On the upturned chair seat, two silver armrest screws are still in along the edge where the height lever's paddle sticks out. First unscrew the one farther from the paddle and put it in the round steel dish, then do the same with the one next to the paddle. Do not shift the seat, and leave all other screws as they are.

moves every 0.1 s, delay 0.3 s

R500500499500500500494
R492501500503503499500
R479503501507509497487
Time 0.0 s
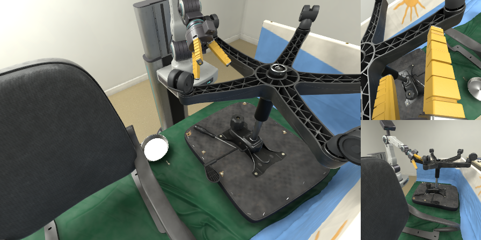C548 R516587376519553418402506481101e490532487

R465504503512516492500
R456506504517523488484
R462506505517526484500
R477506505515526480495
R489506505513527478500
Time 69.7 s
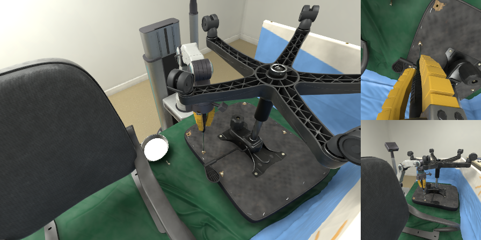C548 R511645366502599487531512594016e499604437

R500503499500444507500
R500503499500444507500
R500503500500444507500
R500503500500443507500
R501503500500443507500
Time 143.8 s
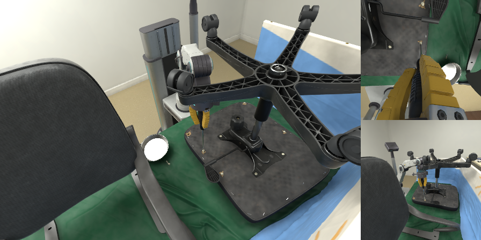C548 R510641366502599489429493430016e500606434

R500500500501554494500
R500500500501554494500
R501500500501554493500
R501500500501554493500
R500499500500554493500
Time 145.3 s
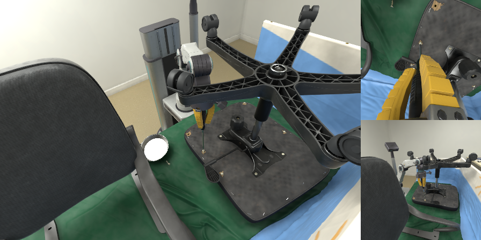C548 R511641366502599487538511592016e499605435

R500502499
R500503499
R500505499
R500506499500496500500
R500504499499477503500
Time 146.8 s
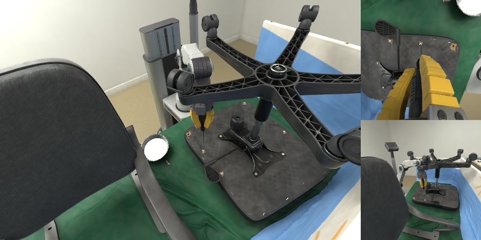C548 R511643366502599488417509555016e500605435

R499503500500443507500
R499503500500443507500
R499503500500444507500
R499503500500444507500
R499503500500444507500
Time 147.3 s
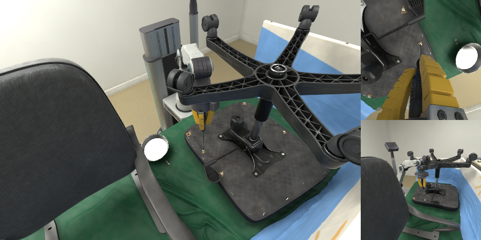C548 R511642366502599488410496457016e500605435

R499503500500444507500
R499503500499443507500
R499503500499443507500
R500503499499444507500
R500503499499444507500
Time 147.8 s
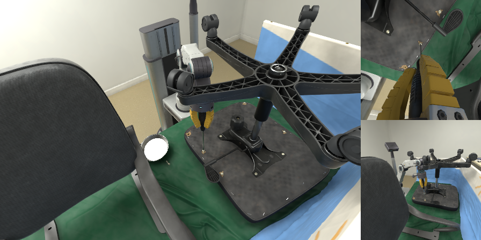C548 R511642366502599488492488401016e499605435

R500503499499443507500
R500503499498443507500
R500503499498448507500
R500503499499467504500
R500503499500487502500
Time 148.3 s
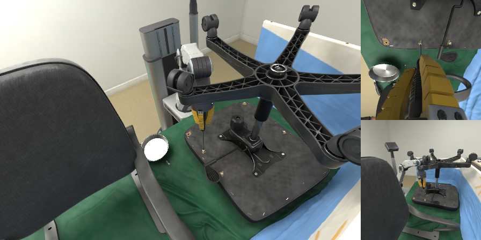C548 R511642366502599487582491444016e499605435

hold
hold
R500498499501505499500
R500494499501513498500
R500494500501530496500
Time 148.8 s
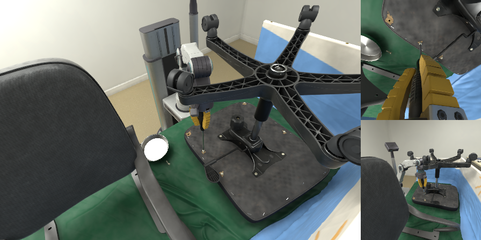C548 R511642366502599487599497490016e499604436

R500498501501545494500
R500500500502552494500
R500499500502554494500
R499500500502554494500
R499500500502554494500
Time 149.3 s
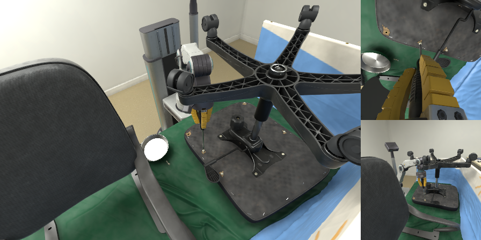C548 R511641366502599487586492450016e499605435

R500500500502554494500
R501500500502554494500
R500500500502554494500
R500500500502554494500
R500500500501554494500
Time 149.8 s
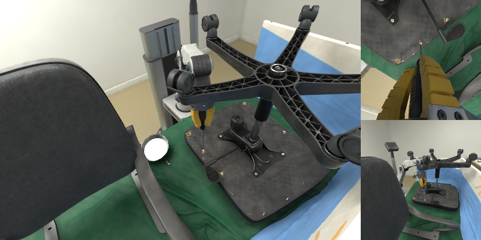C548 R510641366502599489502489401016e500606434

R500500500501554494500
R500499500501554494500
R500499500501554494500
R500500500501554494500
R500500500501554494500
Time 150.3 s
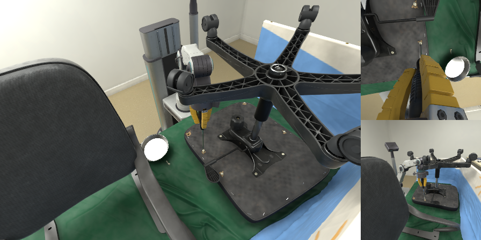C548 R511641366502599489416496446016e500606433

R500500500501554494500
R500500500500554494500
R500500500500554493500
R500499500501554493500
R500499499501554493500
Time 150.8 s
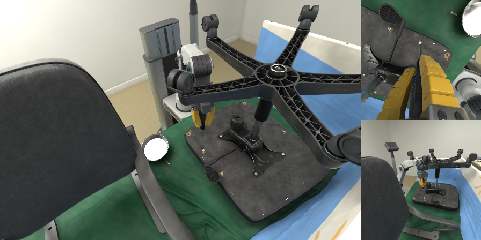C548 R511641366502599489410507543016e500606434

R500500499501554493500
R500500500501554493500
R500500500501550493500
R500500500500531496500
R500499500500511499500
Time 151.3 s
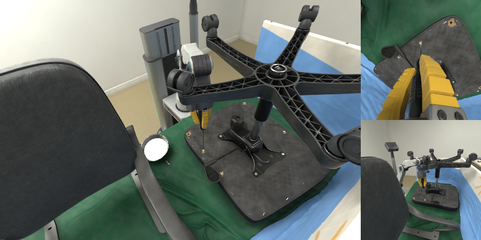C548 R511641366502599487491513599016e499605434

R500499500500502500500
hold
hold
R499502500500500500500
R499504500
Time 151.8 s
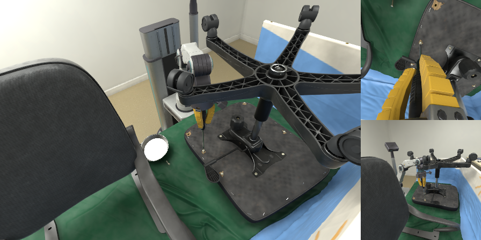C548 R511641366502599487538511592016e499605435

R500505500
R500505499500496500500
R500504499500477503500
R500503499499457506500
R500503499499447507500
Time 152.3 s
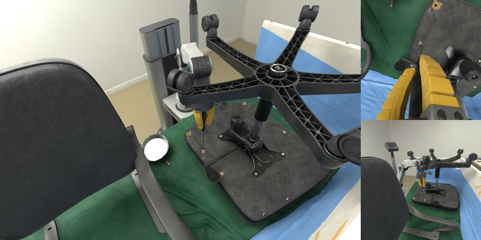C548 R511642366502599487538511592016e499604436

R500503499500444507500
R500503499500444507500
R500503500500444507500
R500503500500444507500
R500503500500443507500
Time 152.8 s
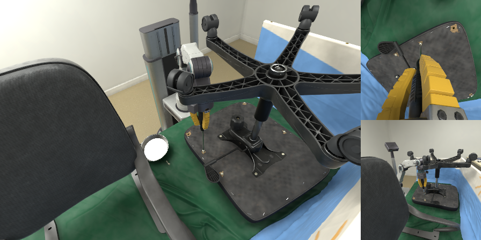C548 R511642366502599487456513589016e499604436

R500503500501443507500
R500503500501444507500
R500503500501444507500
R499504501500443507500
R499504501500443507500
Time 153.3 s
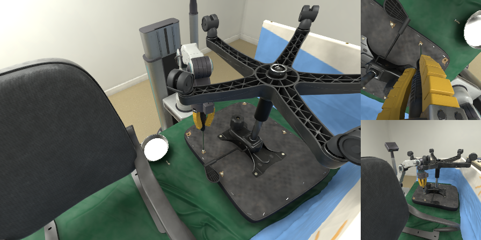C548 R511642366502599488400503507016e499605435

R499504500501444507500
R499504500501444507500
R499504501500444507500
R499504501500444507500
R499504500500443507500
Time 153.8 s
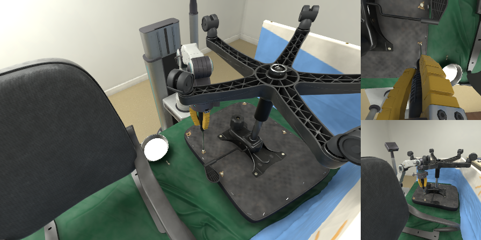C548 R511642366502599488443491418016e499605435

R499504500500443507500
R499504500500444507500
R499504500499444507500
R499504499499444507500
R499504499499444508500
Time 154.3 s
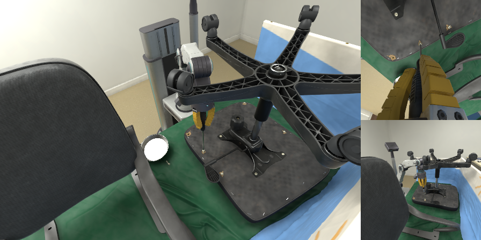C548 R511642366502599487543487410016e499605435

R499504499499447507500
R499504499500466505500
hold
hold
hold
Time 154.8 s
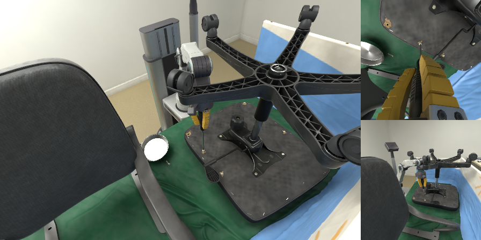C548 R511642366502599486599496485016e499604436

R499499499501505500500
R499495500501513498500
R499495500501529496500
R499497500501545494500
R500499500502553494500
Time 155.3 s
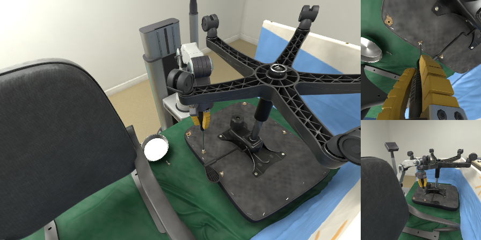C548 R511642366502599487599496484016e499604436

R500500500503554494500
R500500500502554494500
R500500500502554494500
R500500500502554494500
R500500499502554494500
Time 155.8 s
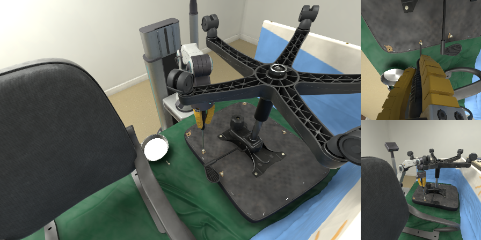C548 R510641366502599488550489414016e499605434

R500500500502554494500
R500500500501554494500
R500500500501554494500
R500500500501554494500
R501500500501554494500
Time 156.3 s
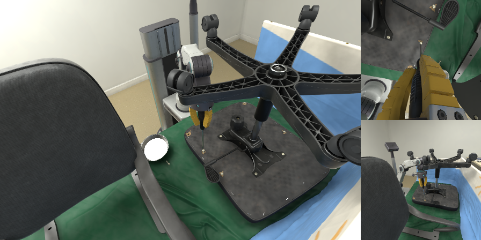C548 R510641366502599489453491412016e500606433

R501499500501554494500
R500500500501554494500
R500500500501554494500
R500500500501554494500
R500500500501554494500
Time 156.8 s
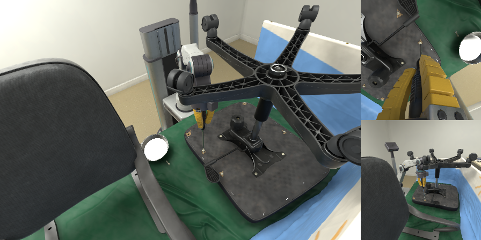C548 R511641366502599489400501494016e500606434

R500500500500554493500
R500499500500554493500
R500499500501554493500
R500500500501554493500
R500500500501554493500
